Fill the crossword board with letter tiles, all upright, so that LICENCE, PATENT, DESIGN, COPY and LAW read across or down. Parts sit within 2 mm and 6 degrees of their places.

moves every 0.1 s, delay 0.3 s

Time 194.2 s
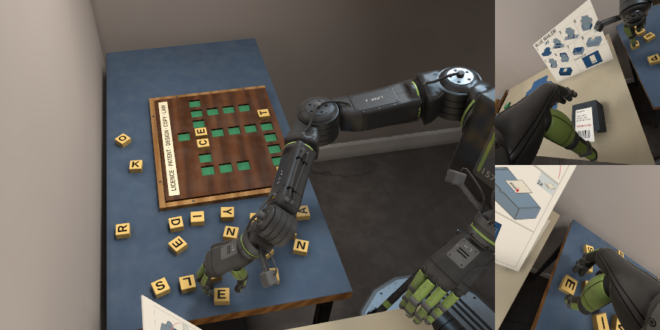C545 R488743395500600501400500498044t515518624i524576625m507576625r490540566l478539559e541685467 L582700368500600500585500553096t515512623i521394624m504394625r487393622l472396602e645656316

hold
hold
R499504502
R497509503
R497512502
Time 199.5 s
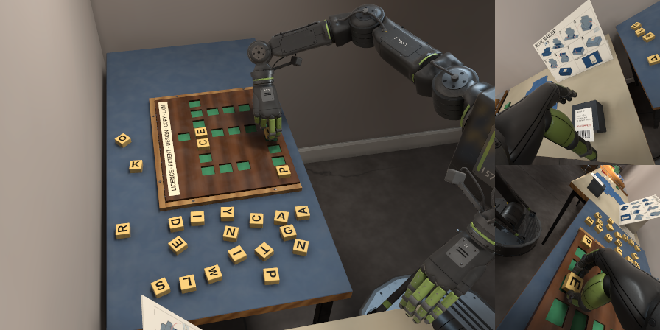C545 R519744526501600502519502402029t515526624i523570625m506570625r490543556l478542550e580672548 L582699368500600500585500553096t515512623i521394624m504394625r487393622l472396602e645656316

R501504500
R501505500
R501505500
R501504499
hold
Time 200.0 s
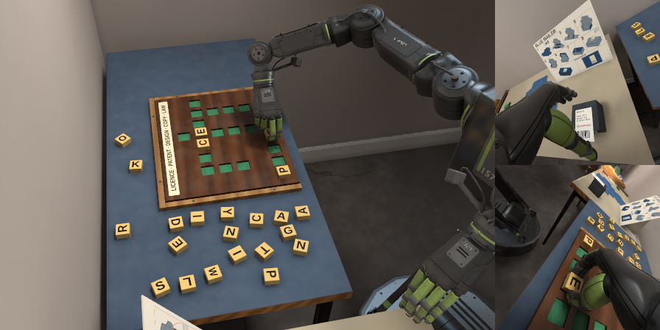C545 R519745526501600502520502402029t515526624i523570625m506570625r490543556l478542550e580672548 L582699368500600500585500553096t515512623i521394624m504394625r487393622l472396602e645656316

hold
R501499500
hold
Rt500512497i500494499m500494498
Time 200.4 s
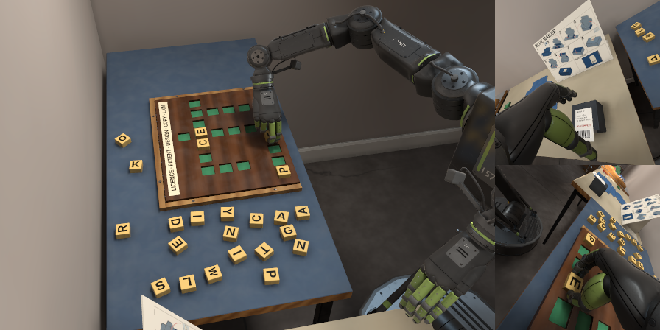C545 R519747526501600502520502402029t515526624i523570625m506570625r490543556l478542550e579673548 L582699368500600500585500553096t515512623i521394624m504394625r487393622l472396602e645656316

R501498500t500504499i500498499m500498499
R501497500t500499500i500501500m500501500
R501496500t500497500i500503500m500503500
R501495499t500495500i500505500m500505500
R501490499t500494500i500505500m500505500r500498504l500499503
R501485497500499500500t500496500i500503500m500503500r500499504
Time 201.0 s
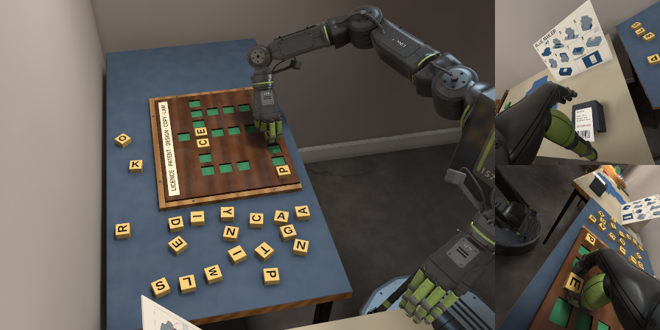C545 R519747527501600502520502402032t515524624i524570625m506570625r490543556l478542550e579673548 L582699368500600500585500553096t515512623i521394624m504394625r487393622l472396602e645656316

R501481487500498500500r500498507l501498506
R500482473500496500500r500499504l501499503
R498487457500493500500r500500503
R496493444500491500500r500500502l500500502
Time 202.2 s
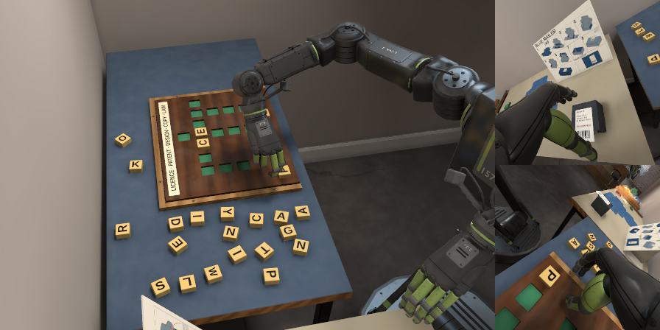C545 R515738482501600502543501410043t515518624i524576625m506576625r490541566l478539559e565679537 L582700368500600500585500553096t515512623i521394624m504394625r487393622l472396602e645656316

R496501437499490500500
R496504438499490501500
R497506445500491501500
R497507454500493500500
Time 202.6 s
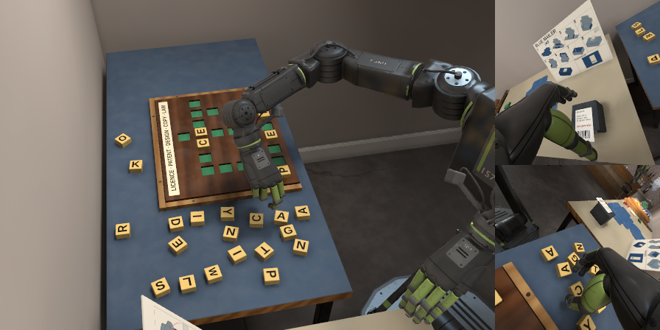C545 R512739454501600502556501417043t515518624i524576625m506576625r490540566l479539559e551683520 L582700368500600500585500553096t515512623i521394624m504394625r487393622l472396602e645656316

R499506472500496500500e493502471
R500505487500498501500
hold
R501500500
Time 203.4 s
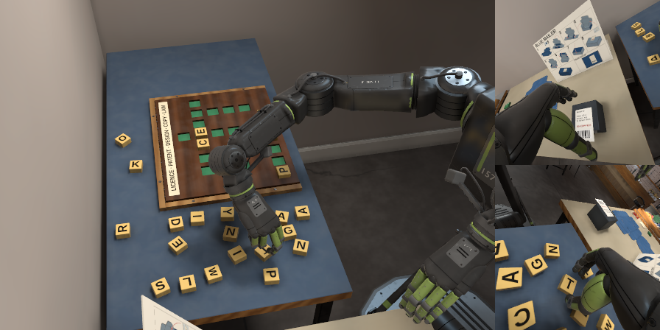C545 R510743427500600502568501427043t515518624i524576625m506576625r490540566l479539559e542687495 L582699368500600500585500553096t515512623i521394624m504394625r487393622l472396602e645656316

R503512497
R502513498t500506500i500495500m500494500
R501510499t500501500i500499500m500499500
R501507500t501507499i500497500m500497499r500500498l500500499
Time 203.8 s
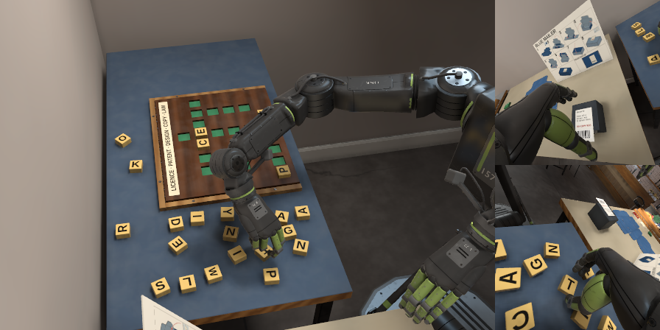C545 R511745426500600502568501427043t515518624i524576625m506576625r490540566l479539559e542688494 L582700368500600500585500553096t515512623i521394624m504394625r487393622l472396602e645656316

R501504500t500504500i500495500m500495500r500501500l500499500
Ri500495500m500496500
Rt500498500i500498500m500501500r500500501l500500501
Rt501505499m500499499r500500499l500501500
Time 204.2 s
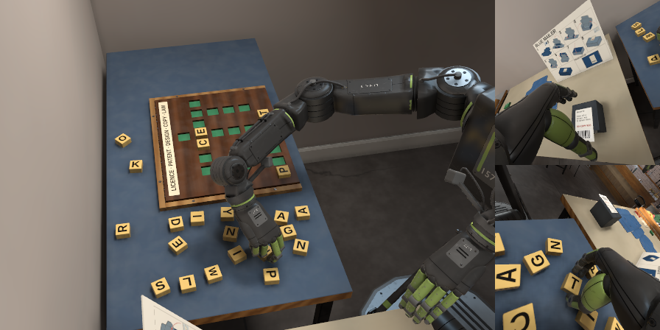C545 R511750426500600502568501427037t515522624i524573625m506573625r490540566l479539559e542690493 L582700368500600500585500553096t515512623i521394624m504394625r487393622l472396602e645656316

Rt501513497i499496499m500495498r500500497l500500498
Rt502517496i499493498m500493498l501500497
R502497500r500500497
R502485500i499491498m500492498r500500497l501501497
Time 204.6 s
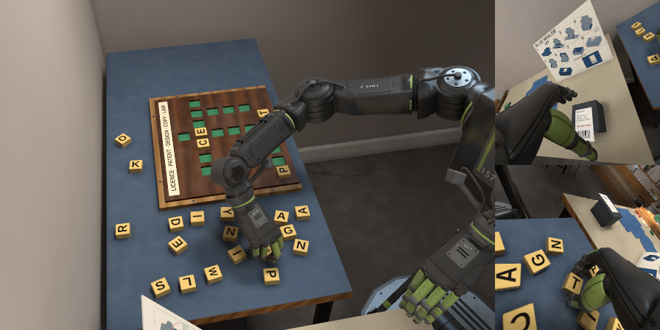C545 R511751426500600502568501427032t515524624i524570625m506571625r490540566l479539559e542690493 L582699368500600500585500553096t515512623i521394624m504394625r487393622l472396602e645656316

R501471501r500500497
R502466505500503500500t501515496r500500497l500500498
R502469511500508500500i499492498r500500497l500500498e502485519
R502479526499519500500e509489539
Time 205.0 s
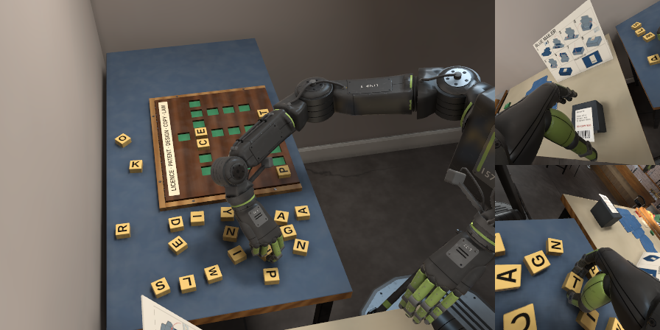C545 R511749426500600502568501427030t516526624i524570625m506570625r490540562l479539556e542690493 L582700368500600500585500553096t515512623i521394624m504394625r487393622l472396602e645656316

R502490542499530500500r500501497l500501498e521491560
R503498556500539499500
R504499561500544499500
R505499563499546500500r499501499l500501499
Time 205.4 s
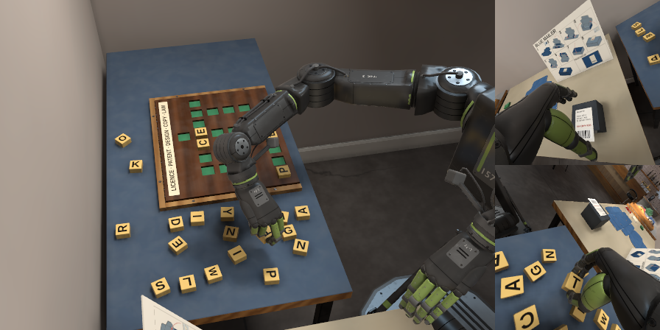C545 R511736434500600501552501414029t516526624i523570625m507570625r491540559l479540553e547683511 L582700367500600500585500553096t515512623i521394624m504394625r487393622l472396602e645656316

R506499564499546500500
R507499565500546500500
R508499566500546499500
R509499566500546499500e555481530
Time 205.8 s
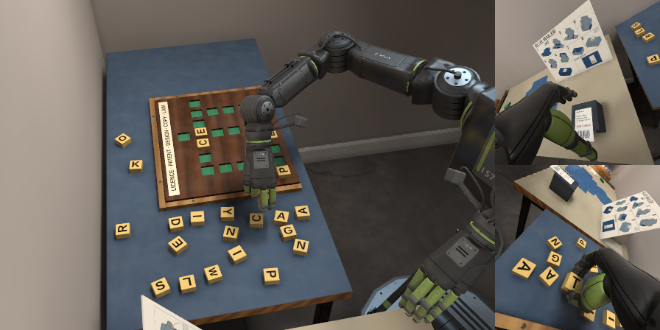C545 R512736457500600501498501400029t516526624i523570625m507570625r490541557l479541552e561679533 L582699368500600500585500553096t515512623i521394624m504394625r487393622l472396602e645656316

R511500565500545500500e554481523
R513504563500544500500e547481515
R513508559501542499500e537484509
R510511545501533499500e524491505
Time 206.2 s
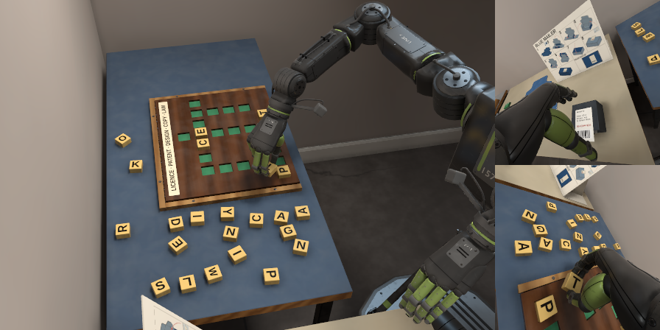C545 R515736486500600501435501424029t516526624i523570625m507570625r490542556l478542551e586670551 L582699368500600500585500553096t515512623i521394624m504394625r487393622l472396602e645656316

R507513529500521500500e512499502
R504512514500511500500
R501508504
R500504499
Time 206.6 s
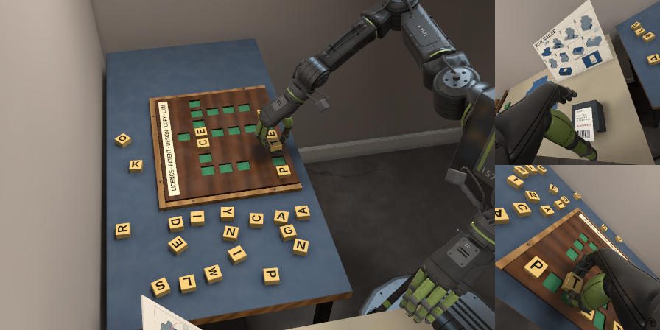C545 R520740511501600501403501476029t516526624i523570625m507570625r490542556l478542551e604663556 L583699368500600500585500553096t515512623i521394624m504394625r487393622l472396602e645656316

hold
hold
hold
R501500500
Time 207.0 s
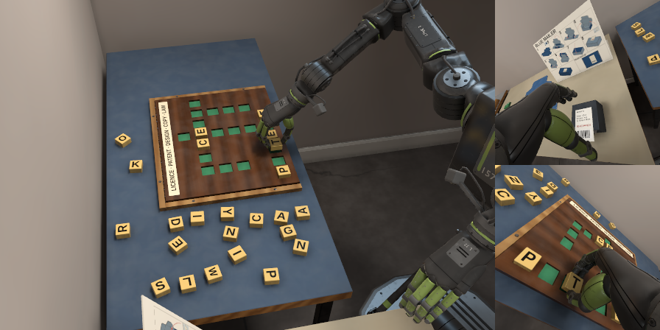C545 R521744514501600501402501482029t516526624i523570625m507570625r490542556l478542551e603664556 L582699368500600500585500553096t515512623i521394624m504394625r487393622l472396602e645656316

R500502500500498500500
R500504500
R501505500
R501505500
R500504499
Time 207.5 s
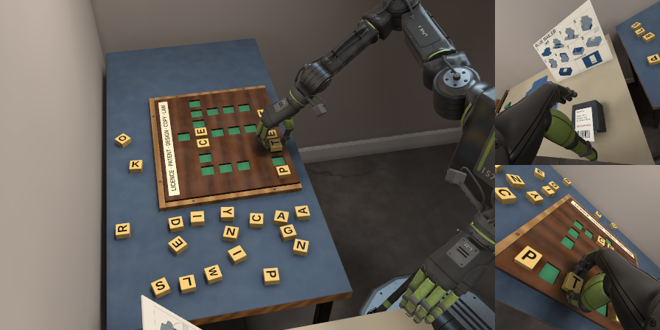C545 R521745514501600501402501480029t516526624i523570625m507570625r490542556l478542551e603664556 L582699368500600500585500553096t515512623i521394624m504394625r487393622l472396602e645656316

hold
hold
hold
Rt500508498i500496499m500496499
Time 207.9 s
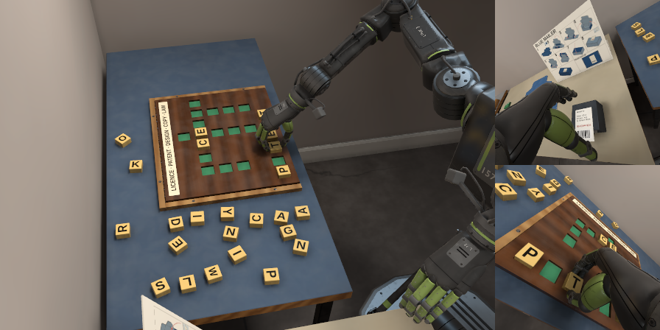C545 R521747514501600501402501480029t516526624i523570625m507570625r490542556l478542551e602665556 L582699368500600500585500553096t515512623i521394624m504394625r487393622l472396602e645656316

R501497500t501500500i500499500m500499500
Rt500498500i500502500m500502500
R501496499t500496500i500504500m500504500
R501490498i500504500m500504500
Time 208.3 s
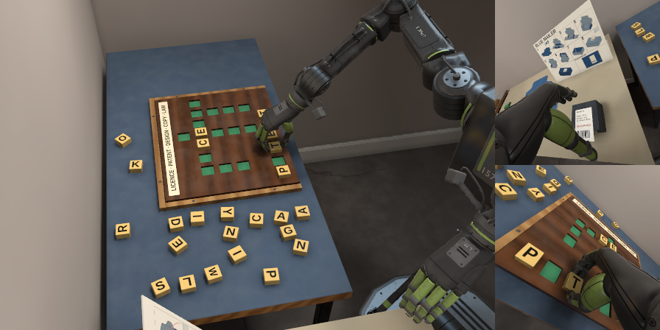C545 R521747514501600501402501480030t515525624i524570625m507570625r490542556l478542551e602665556 L582699368500600500585500553096t515512623i521394624m504394625r487393622l472396602e645656316

R500484496500499500500t500497500m500503500r500500501l500499501
R498481487500495501500t500498500r500499502l500499504
R495481474500490500500t500498500i500501500m500501500r500499506l500499503
R492487455500484500500r500499504l501499506
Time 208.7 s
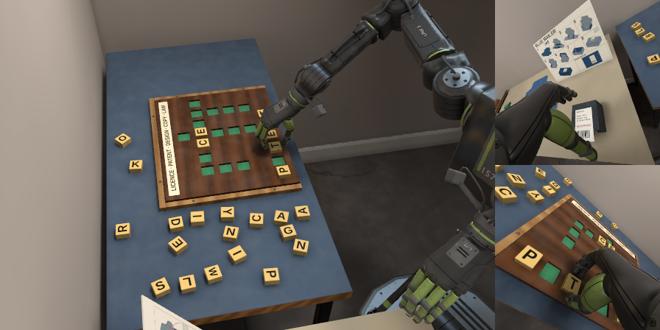C545 R521743513501600501402501479039t515521624i524574625m507574625r490542556l478541551e603664556 L582699368500600500585500553096t515512623i521394624m504394625r487393622l472396602e645656316

R492494442500479500500l501499504
R495497435500477500500r500500502l501499503
R499498434500476500500r500500502
R504498434500476500500t500499500r500500502l500500501
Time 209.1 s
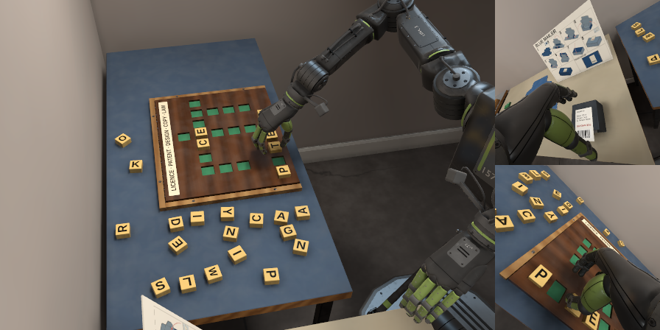C545 R518738500500600501407500463041t515519624i524575625m507575625r490541561l478540557e598664555 L583699368500600500585500553096t515512623i521394624m504394625r487393622l472396602e645656316

R508498435500476501500r500500502l500500501
R513499436500476501500r500500502
R518499438500476500500r500500502
R523501440500476500500
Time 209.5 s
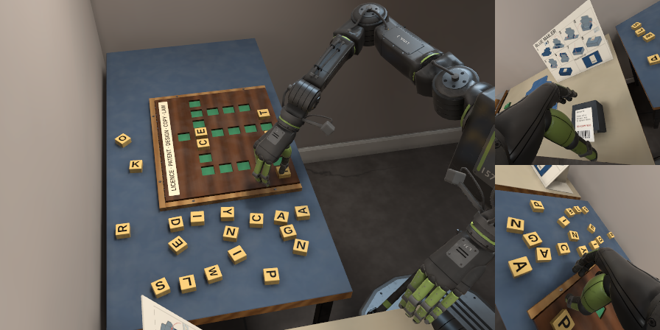C545 R518738471501600501426501432042t515519624i524575625m507575625r490540564l478539559e581671549 L582699368500600500585500553096t515512623i521394624m504394625r487393622l472396602e645656316

R525504443499477500500e469514471
R525507451499479500500e473510471
R523507461500483500500
R516507476500490500500
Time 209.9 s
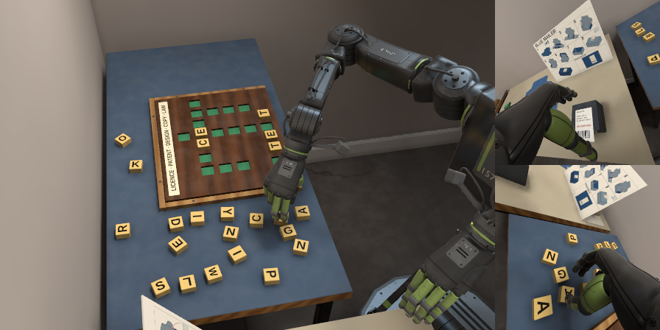C545 R527740442500600501459501409042t515518624i524575625m507575625r490540566l478539559e562681534 L582700368500600500585500553096t515512623i521394624m504394625r487393622l472396602e645656316

R509505489499495500500
R504502497
hold
hold
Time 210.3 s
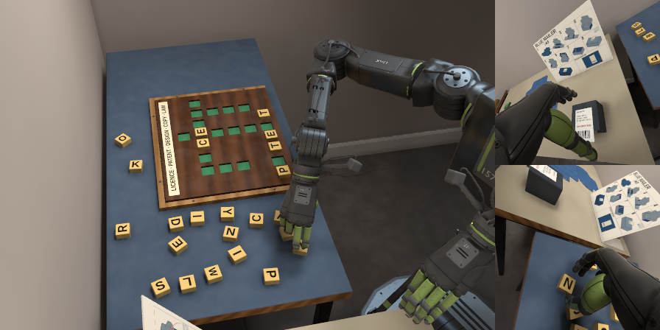C545 R533742430500600501475501403042t515518624i524575625m507575625r490540566l478539559e556683526 L582700368500600500585500553096t515512623i521394624m504394625r487393622l472396602e645656316

hold
hold
hold
R500499501
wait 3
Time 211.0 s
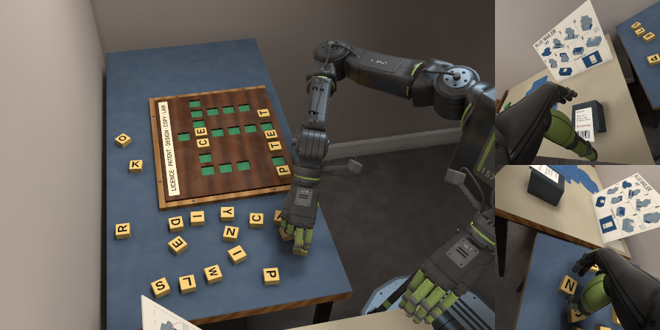C545 R534743430500600500476500403042t515518624i524575625m507575625r490540566l478539559e556684526 L582700368500600500585500553096t515512623i521394624m504394625r487393622l472396602e645656316

R500503498
R499509496
R499512497
R500513498t500505500i500495500m500494500
R501510499t500501500i500499500m500499500
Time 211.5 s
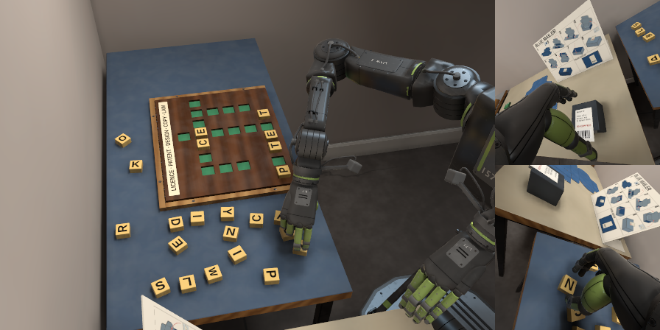C545 R533744430500600500476500403042t515518624i524575625m507575625r490540566l478539559e556684526 L582699368500600500585500553096t515512623i521394624m504394625r487393622l472396602e645656316

R501507499t500506500i500497500m500497500r500500499l501500499
Rt500503500i500496500m500495500r500500501l501500500
R501501500m500495500r500500501
R501500500t500498500i500495500m500498500
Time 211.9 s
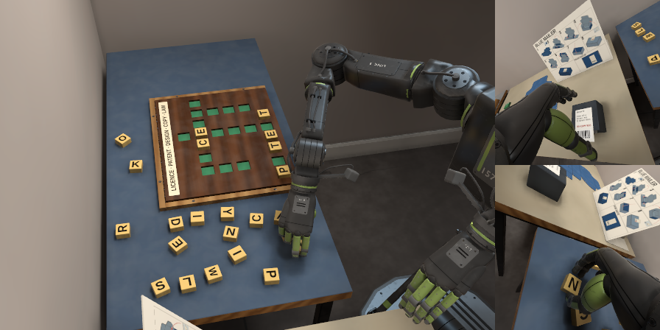C545 R533749429500600500476501403037t515521624i524572625m507572625r490540566l478539559e555686525 L582700368500600500585500553096t515512623i521394624m504394625r487393622l472396602e645656316

Rt500501500i500499500
Rt500508499i499498499m499496499r500500498l500500499
Rt501516497i499495499m499493498r500500497l500500497
R501497500t501517496i499493498m499492497r500500497
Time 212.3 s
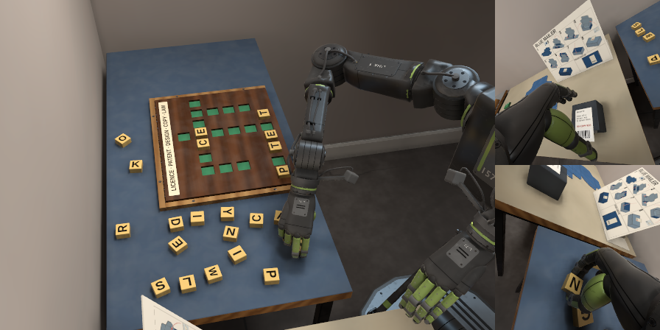C545 R533750429500600500476500403032t515522624i524569625m507569625r490540566l479539559e555687524 L582699368500600500585500553096t515512623i521394624m504394625r487393622l472396602e645656316

R501485500m500492497r500500497l501500497
R501472500t501516496i499492498m500491497r500500497
R498466502500501500500r500500497l501501498
R493469507501503500500r500500497l500500498
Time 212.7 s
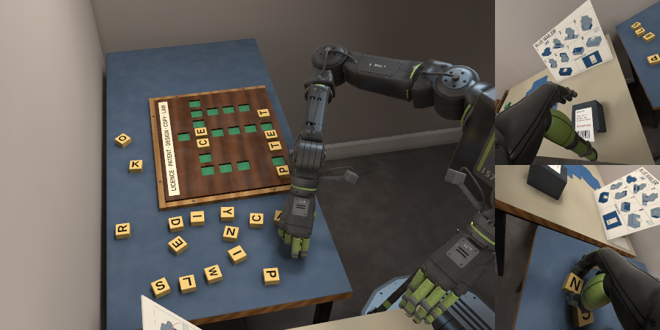C545 R533750429500600501476501403029t515524624i523569625m506568625r490540563l479539557e555686525 L582700368500600500585500553096t515512623i521394624m504394625r487393622l472396602e645656316

R482479518500507500500
R471490529500512500500r500501497l500500498
R463497541500516500500
R462499548500518500500
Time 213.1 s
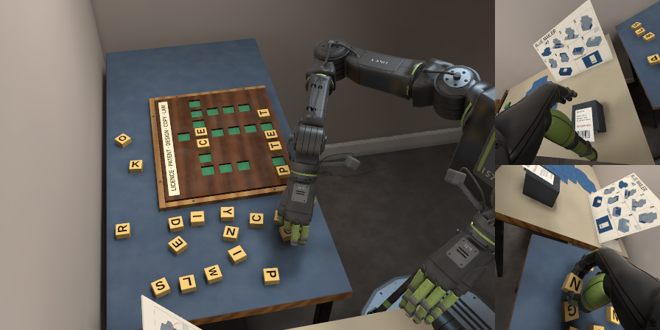C545 R531738430500600501474501404029t515524624i523568625m506568625r490540560l479540554e556683526 L582699368500600500585500553096t515512623i521394624m504394625r487393622l472396602e645656316

R466499552500518500500r500501499l500501499
R470499556500519501500
R476499559501519501500
R481498561501518500500r499501499l500501499
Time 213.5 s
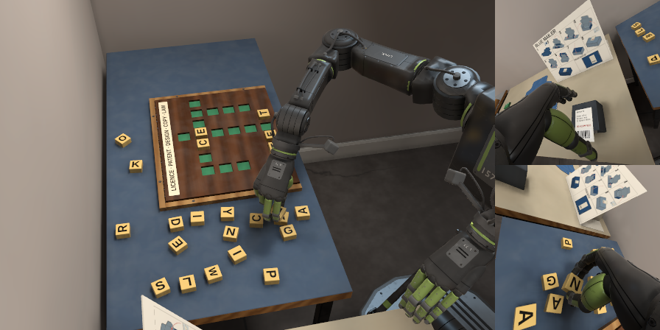C545 R514736449501600500450501413029t515524624i523568625m506568625r490541558l479540552e565679537 L582699368500600500585500553096t515512623i521394624m504394625r487393622l472396602e645656316

R487498563500518500500
R492499565500518500500e530489520
R498499567501519501500e534489519
R504499568500519500500
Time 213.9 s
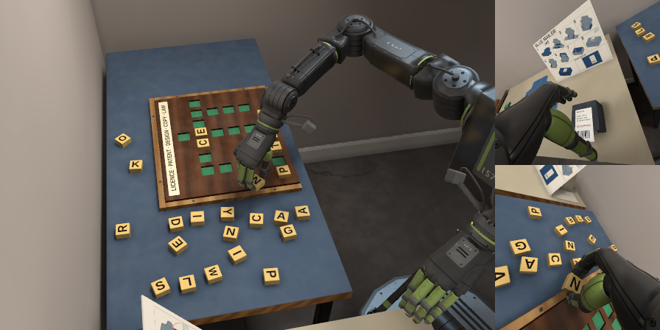C545 R505736472501600501431501428029t515524624i523568625m506568625r490542557l478541551e573675543 L582699368500600500585500553096t515512623i521394624m504394625r487393622l472396602e645656316

R511499568500518500500
R516501568501518500500
R521504566501518500500
R524508560500516500500e534489507
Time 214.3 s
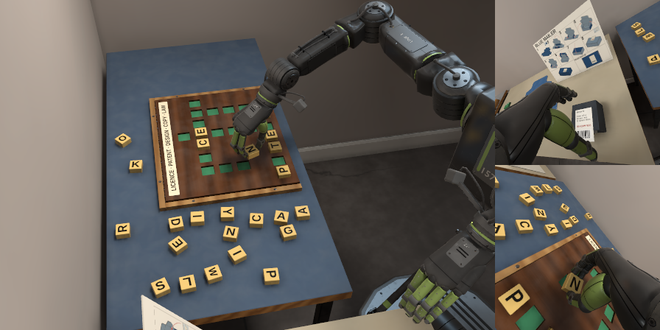C545 R503736502501600501413501450029t515524624i523568625m506568625r490542556l478541551e587669551 L582699368500600500585500553096t515512623i521394624m504394625r487393622l472396602e645656316

R521511546500513500500e526496505
R516513531501509500500e516500503
R508511515e506499501
R503508504e500500500
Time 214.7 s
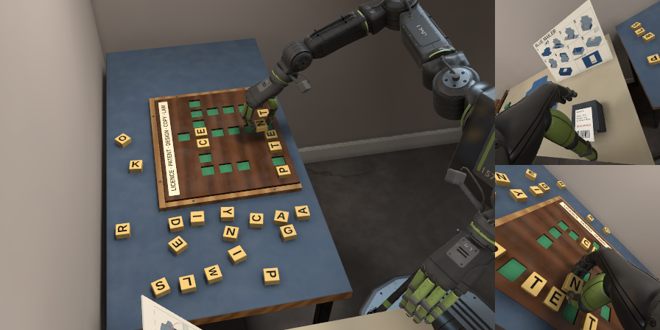C545 R512738530501600501404501474029t515524624i523568625m506568625r490542556l478541551e603663556 L582699368500600500585500553096t515512623i521394624m504394625r487393622l472396602e645656316

R500504498500500500500e496499499
Rt500516496r500501499e499501500
hold
hold
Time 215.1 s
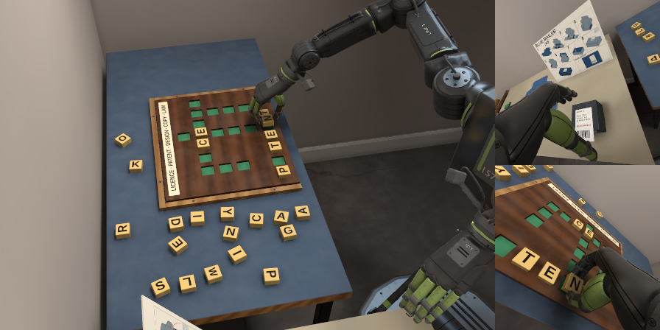C545 R516743539501600502402501481029t515524624i523568625m506568625r490542556l478541551e607663557 L583699368500600500585500553096t515512623i521394624m504394625r487393622l472396602e645656316

R501501500500499500500
R501502500
R501504499500499500500
R501505499
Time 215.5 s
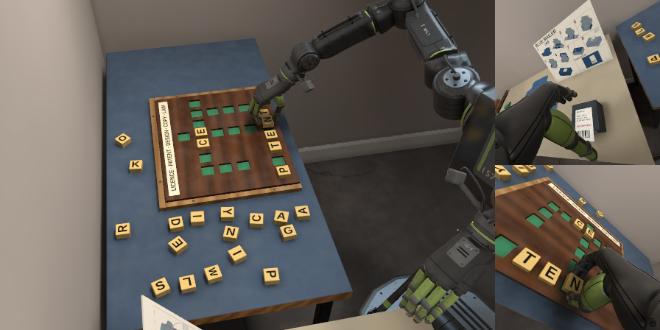C545 R516744539500600501402501482029t515524624i523568625m506568625r490543556l478541551e607663556 L582699368500600500585500553096t515512623i521394624m504394625r487393622l472396602e645656316

R500505499
R501504499
R501502499
hold
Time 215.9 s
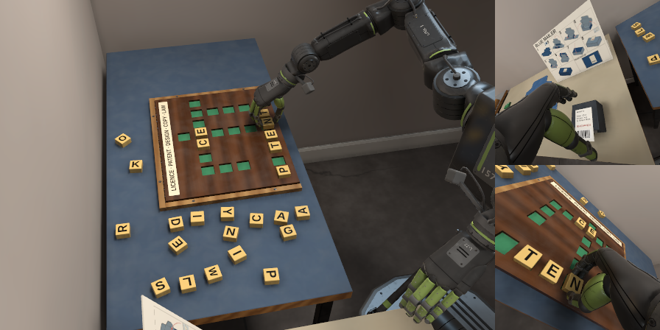C545 R516746539501600501402501480029t515524624i523568625m506568625r490543556l478541551e606664556 L582699368500600500585500553096t515512623i521394624m504394625r487393622l472396602e645656316

hold
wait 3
R501499498
hold
hold
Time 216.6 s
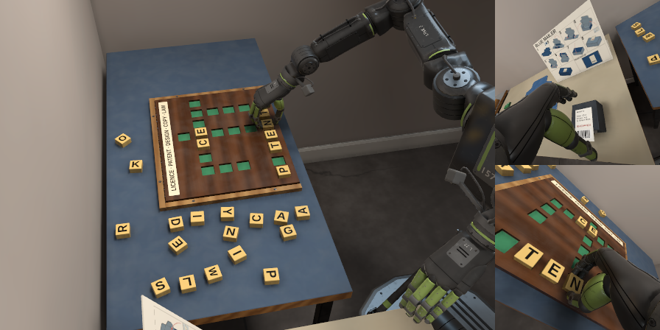C545 R516747539501600501402501480029t515524624i523568625m506568625r490543556l478541551e605664556 L582699368500600500585500553096t515512623i521394624m504394625r487393622l472396602e645656316

hold
Rt500508499i500496500m500496499
R501498499t501500500i500499500m500499500
R501497499t500498500i500502500m500502500
R501495500t500496500i500504500m500504500
R501490499t500496500i500505500m500505500
R499484496i500503500m500504500r500500501
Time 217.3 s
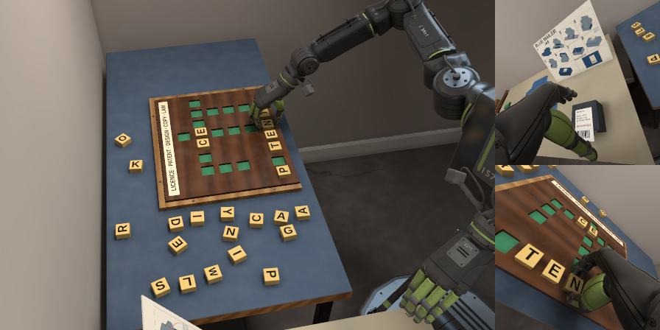C545 R516747538501600501402501480032t515523624i523569625m506569625r490543556l478541551e606664556 L582699368500600500585500553096t515512623i521394624m504394625r487393622l472396602e645656316

R492481486i500502500m500503500r500499502l500499501
R485481474i500501500r500498506l501498505
R477487456500499500500i500501500r500499504l500499504
R473493442i500501500r500497504l500499503
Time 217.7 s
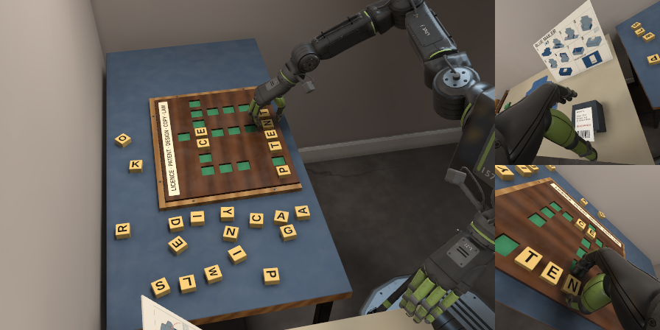C545 R516743538501600501402501480040t515519624i523574625m506574625r490543556l478541551e607663556 L582699368500600500585500553096t515512623i521394624m504394625r487393622l472396602e645656316

R476497436500499500500r500498504l500500502
R481498434500498500500
R488498434l501500502
R495498435r500501501
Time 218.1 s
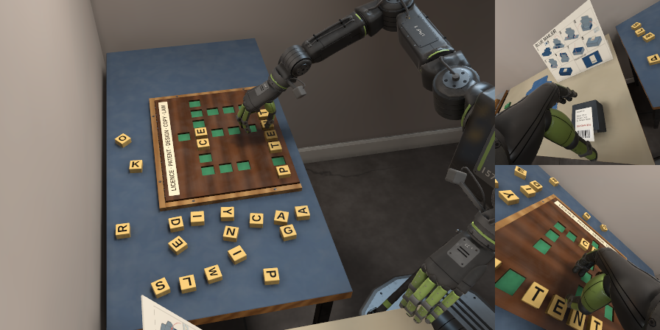C545 R507738521501600501402501479042t515518624i523575625m506575625r490541561l478540555e596664554 L583699368500600500585500553096t515512623i521394624m504394625r487393622l472396602e645656316

R501498437500499501500r500501501l500500502
R507498438r500501501l500500502
R513498441500499500500
R519499443500499500500r500500501
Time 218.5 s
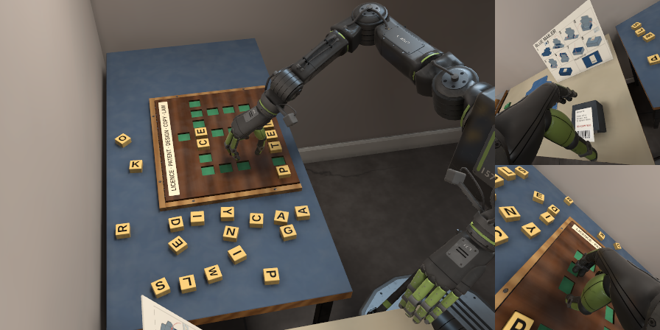C545 R500738489501600501403501478042t515518624i523575625m506575625r490540565l479539558e576673546 L582699368500600500585500553096t515512623i521394624m504394625r487393622l472396602e645656316

R524499448500498500500e475509478
R529499451e477508477
R533501455
R536506459500499500500
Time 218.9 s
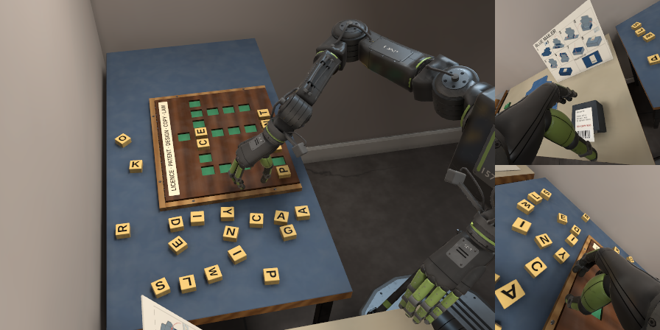C545 R505738467500600501403501476042t515518624i523575625m506575625r490540566l478539559e567678539 L582700368500600500585500553096t515512623i521394624m504394625r487393622l472396602e645656316

R534507466
R530508475500499500500
R521508485
R511505494
